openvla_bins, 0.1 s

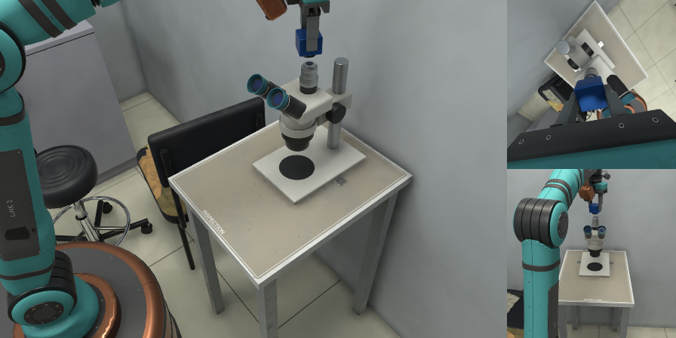R 109 -260 837, 7 70 71, 12 70 -71, 45. Camera 777, -5 -70 -71

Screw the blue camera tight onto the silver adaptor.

128 129 129 128 128 128 76
